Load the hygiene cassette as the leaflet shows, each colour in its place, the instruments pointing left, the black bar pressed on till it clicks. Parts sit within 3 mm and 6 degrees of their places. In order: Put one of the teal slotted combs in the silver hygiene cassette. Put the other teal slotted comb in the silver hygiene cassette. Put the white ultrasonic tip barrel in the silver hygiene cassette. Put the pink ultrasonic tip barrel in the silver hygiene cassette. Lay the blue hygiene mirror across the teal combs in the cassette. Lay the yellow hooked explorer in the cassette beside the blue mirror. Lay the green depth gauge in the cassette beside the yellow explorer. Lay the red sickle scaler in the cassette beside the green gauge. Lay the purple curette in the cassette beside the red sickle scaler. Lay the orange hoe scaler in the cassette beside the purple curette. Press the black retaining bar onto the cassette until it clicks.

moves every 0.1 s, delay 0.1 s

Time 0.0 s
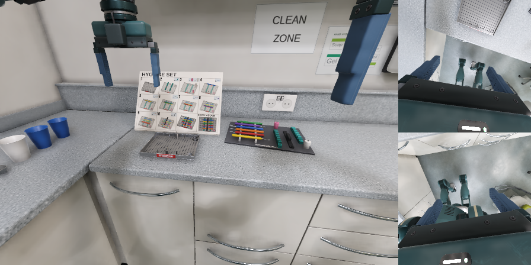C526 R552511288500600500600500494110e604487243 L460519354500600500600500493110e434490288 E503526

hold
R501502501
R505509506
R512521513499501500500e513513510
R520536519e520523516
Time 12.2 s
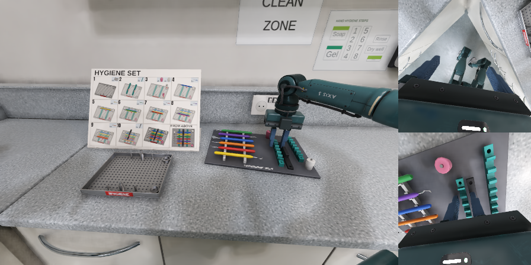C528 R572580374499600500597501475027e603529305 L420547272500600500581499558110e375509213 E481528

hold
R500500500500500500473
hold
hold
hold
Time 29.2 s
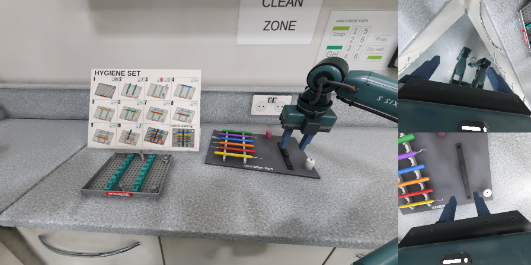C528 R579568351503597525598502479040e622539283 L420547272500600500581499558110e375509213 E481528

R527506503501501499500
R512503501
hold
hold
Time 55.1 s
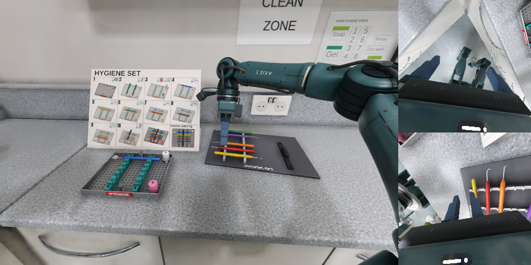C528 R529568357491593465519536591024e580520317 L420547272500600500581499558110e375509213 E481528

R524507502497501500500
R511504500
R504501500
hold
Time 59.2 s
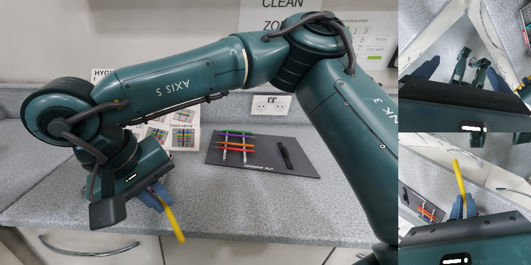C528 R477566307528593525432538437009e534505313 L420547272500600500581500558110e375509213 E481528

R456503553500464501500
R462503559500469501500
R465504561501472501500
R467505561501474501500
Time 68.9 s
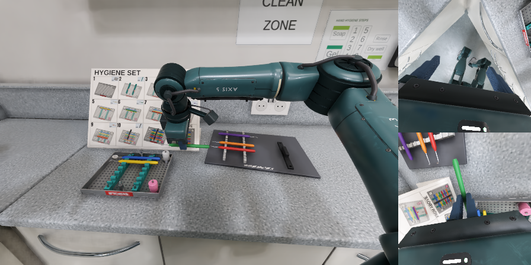C528 R480567352503593537490537408009e552516321 L420547272500600500581500558110e375509213 E481528

R439504486
R443506487501498501500e445504491
R450507488e452505489
R465507492e466506491
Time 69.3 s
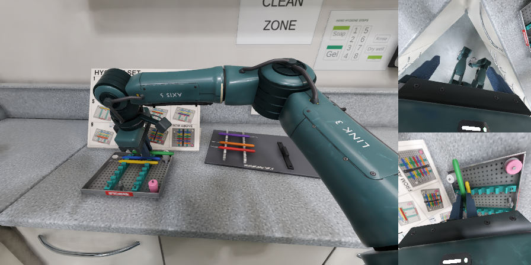C528 R455570346503593537492538408009e528518318 L420547272500600500581500558110e375509213 E481528

R479506496e480504494
R491503499
R497501500
hold
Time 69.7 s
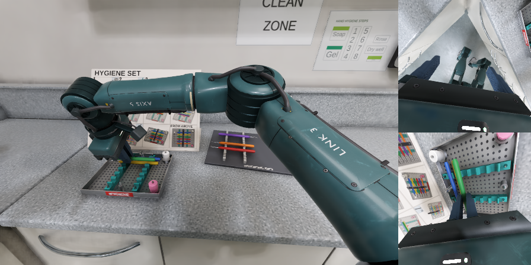C528 R450572345502593538492538408009e523519317 L420548272500600500581500558110e375509213 E481528

hold
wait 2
R501504500
R501509500
R500513500
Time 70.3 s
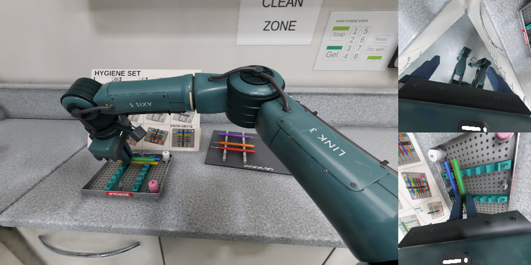C528 R450574345502593538492538408009e523520317 L420548272500600500581499558110e375509213 E481528

R500514500
R500512500
R500508500
R500504500
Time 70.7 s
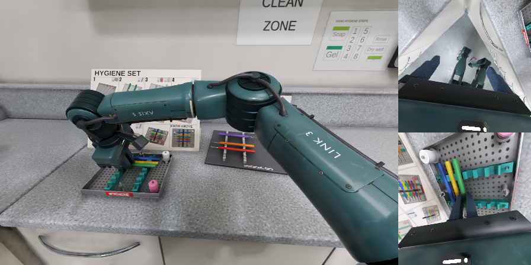C528 R450578345502593538492538408009e523522318 L420548272500600500581499558110e375509213 E481528

hold
hold
hold
R500500500500500500510
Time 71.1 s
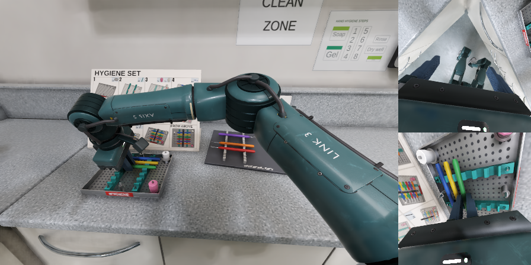C528 R450579345502593538492538408009e523523318 L420548272500600500581499558110e375509213 E481528

R500500500500500500503
hold
hold
hold
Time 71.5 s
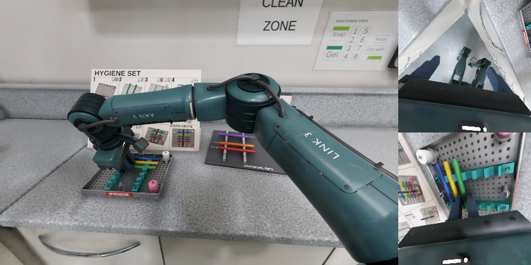C528 R450579345502593538492538408012e523523318 L420548272500600500581500558110e375509213 E481528

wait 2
R500495498
R501488496
R506482496
R514479500
R528478507500502500500
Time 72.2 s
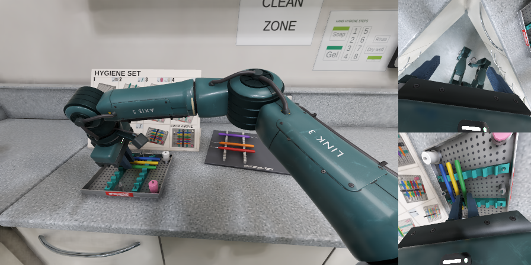C528 R452573344502592538492538408012e526519318 L420548272500600500581499558110e375509213 E481528

R542479513500503500512
R553483517499503500500
R557487519499503500500
R560492520500503499500
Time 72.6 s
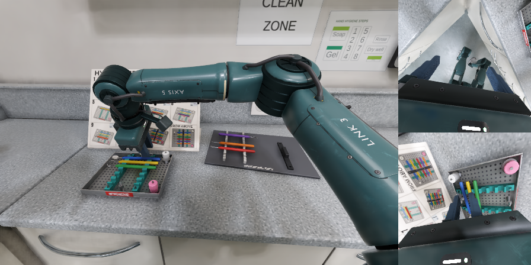C528 R470565350503593538488538408024e546515321 L420548272500600500581499558110e375509213 E481528

R561496520500503499500
R561500520499504499500
R561503520500504500500e551505494
R560507520500504500500e550507491
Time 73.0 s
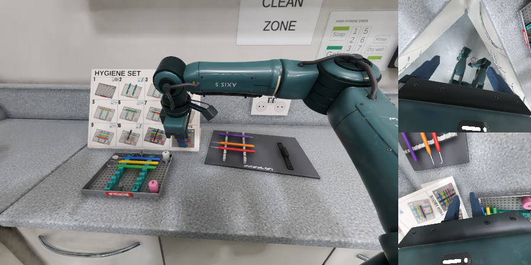C528 R499564359505592538483538409024e569516319 L420548272500600500581499558110e375509213 E481528

R559510519500503500500
R553512517500503499500
R546512515
R533509511500502499500
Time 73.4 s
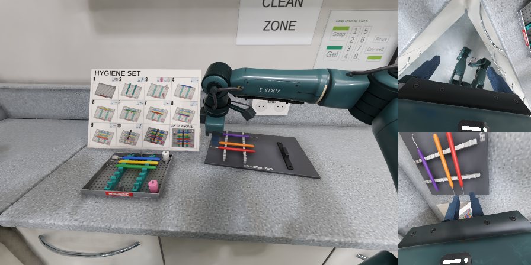C528 R522569366507592538480538410024e587522315 L420548272500600500581499558110e375509213 E481528

R520506506
R509503503
hold
hold
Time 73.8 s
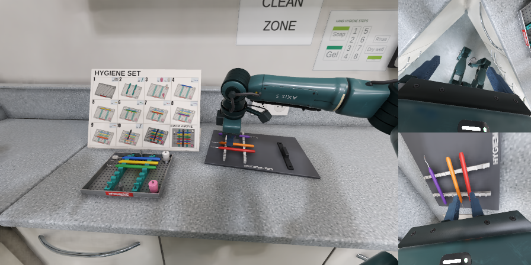C528 R528570368508592538479538410024e590524313 L420548272500600500581499558110e375509213 E481528

hold
R501504499
R504509499
R505515498
R505518498
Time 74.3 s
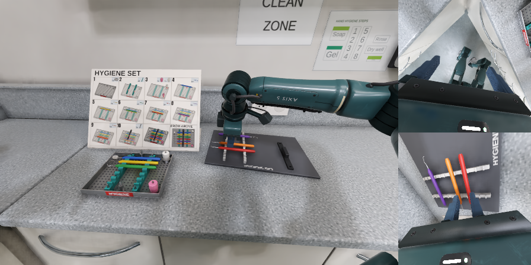C528 R529573367508592538479538410024e592525313 L420548272500600500581499558110e375509213 E481528

R503516499
R501510500
hold
hold
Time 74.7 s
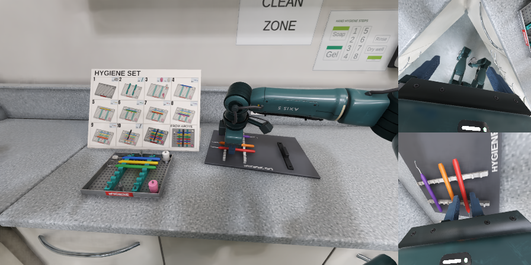C528 R530579367508592538479538410024e593527313 L420548272500600500581499558110e375509213 E481528

R500500500
hold
R500500500500500500476
hold
hold
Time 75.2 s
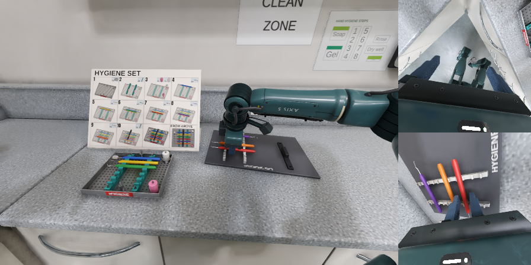C528 R530579367508592538479538410014e593527313 L420548272500600500581500558110e375509213 E481528

hold
hold
hold
R500494500
R498486500
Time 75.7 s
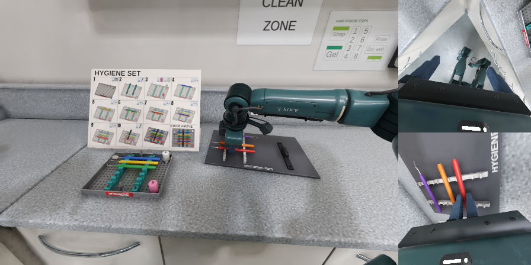C528 R530578367508592538479538410009e593527313 L420548272500600500581500558110e375509213 E481528

R490479497e493488500
R480477493500499500500e485484503
R464478488500498500500
R451481484500498500500
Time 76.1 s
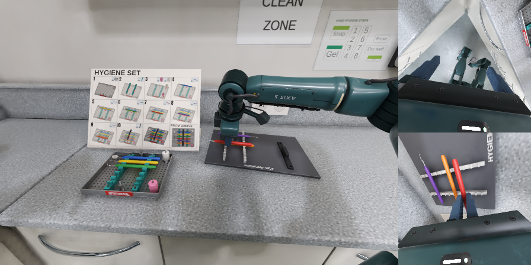C528 R521568364507592538480538410009e586521315 L420547272500600500581500558110e375509213 E481528

R444486481500497500500
R441489480500496500500
R441494479500497500500e450486507
R440497479500497501500
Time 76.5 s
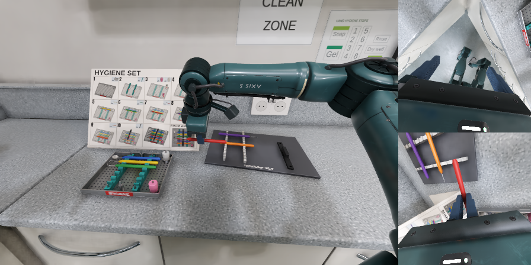C528 R493564355506592538485538409009e566515319 L420547272500600500581500558110e375509213 E481528

R439500479500497501500
R440504480500496500500
R440508480500496500500
R442510480500497501500
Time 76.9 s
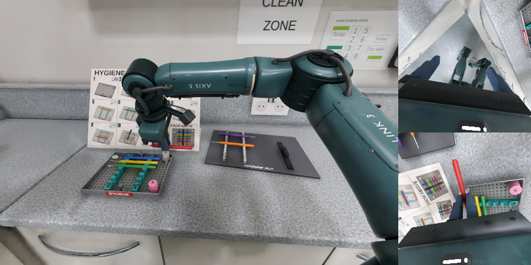C528 R471565348504593537489538408009e543514320 L420547272500600500581500558110e375509213 E481528

R448513481500497501500
R455513484
R468511489500498501500
R481507494
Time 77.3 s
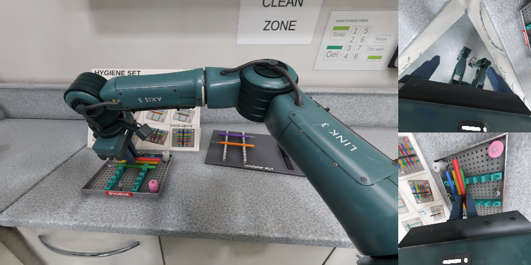C528 R451571341502593537492537408009e525518317 L420547272500600500581500558110e375509213 E481528

R491504498
hold
R500500500
hold
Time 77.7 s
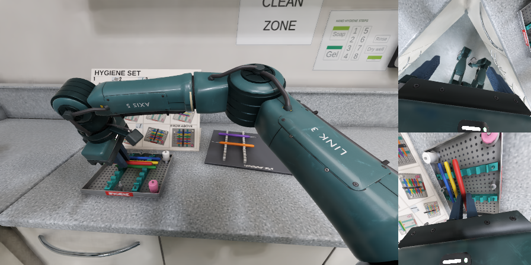C528 R449571340502593537492537408009e523519316 L420547272500600500581500558110e375509213 E481528

R501500500
R501504500
R501509500
R500513500501500499500
R500514500
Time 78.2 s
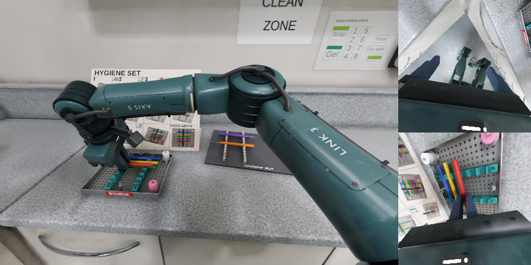C528 R450575340502593538492538408009e523520317 L420547272500600500581500558110e375509213 E481528

R500512499
R500508500
R500504500
hold
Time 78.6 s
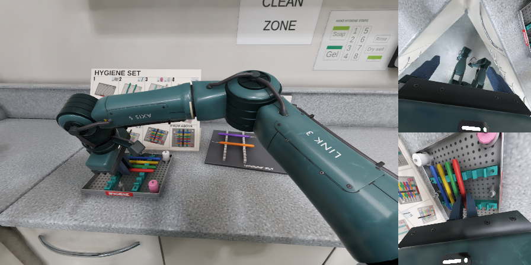C528 R450578340503592538492538408009e523522317 L420547272500600500581499558110e375509213 E481528

hold
hold
R500500500499500500510
R500500500499500500503
R500500500500500500500
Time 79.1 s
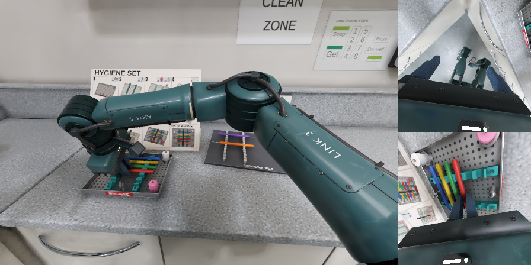C528 R450579340503593537492537408014e523522317 L420547272500600500581499558110e375509213 E481528

hold
hold
hold
hold
R500494498
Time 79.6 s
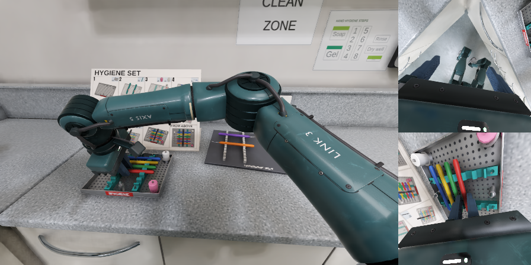C528 R450578340503593538492538408012e523522317 L420547272500600500581500558110e375509213 E481528

R501487496500501500500
R506481498500504500500
R514479502499509500500
R525480511498519501500
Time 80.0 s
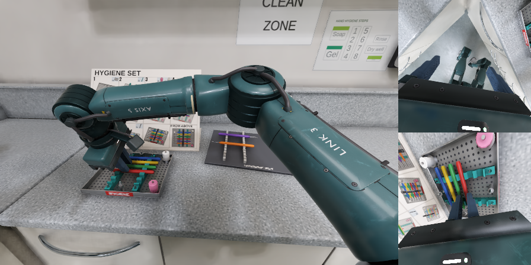C528 R454570340506593536483537409012e524518317 L420547272500600500581499558110e375509213 E481528

R535482517496529501512
R541487521496537501500e516493503
R543490522496543502500e516494503
R542493522496545503500
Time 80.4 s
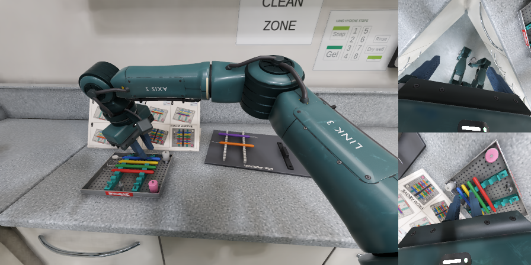C528 R471565349520595523435530431024e532515318 L420547272500600500581499558110e375509213 E481528

R542494522496544504500
R542496522497543504500
R542497522498544504500
R541498522499544504500
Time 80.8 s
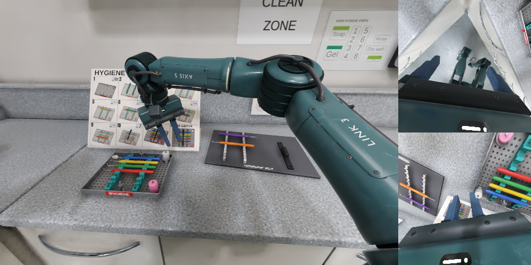C528 R487563357523597506406523476024e541516321 L420547272500600500581499558110e375509213 E481528

R541499523500544505500
R542500524501544505500
R542501524501544505500
R541502525502544505500
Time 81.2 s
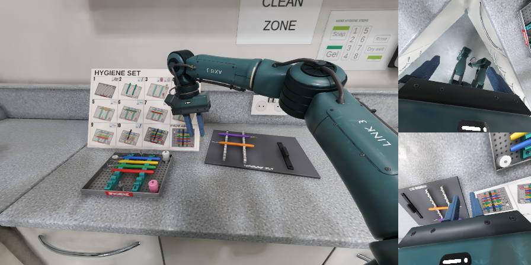C528 R504563366514599493409516539024e553518322 L420547272500600500581499558110e375509213 E481528

R540503525503544504500
R539504525504544503500
R538506525505544503500
R539507525505544502500
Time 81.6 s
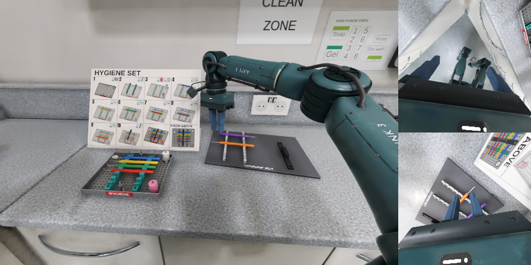C528 R523565378502600493458507591024e564521322 L420547272500600500581499558110e375509213 E481528

R540508526506543502500
R539509526506540501500
R536509523505535500500e511502498
R529508518503525500500
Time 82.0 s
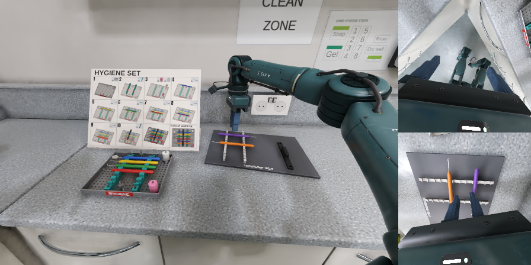C528 R540569388499600499513501599024e571523321 L420547272500600500581499558110e375509213 E481528

R519505512502515500500
R509503505501507499500
hold
hold
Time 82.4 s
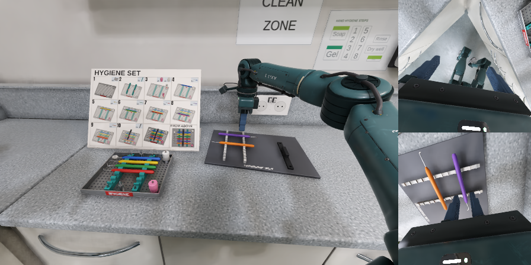C528 R543570390499600500522500597024e572524321 L420547272500600500581499558110e375509213 E481528

R497503500
R495508500
R493514500500500501500
R493517500
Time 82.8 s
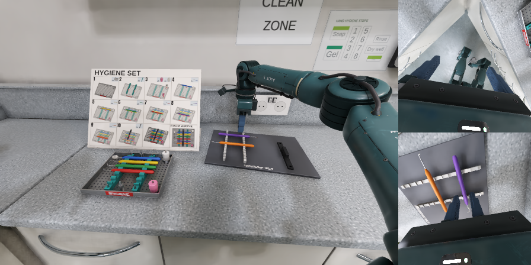C528 R541574390499600501522500597024e572525322 L420547272500600500581499558110e375509213 E481528

R496515500
R499511500
hold
hold
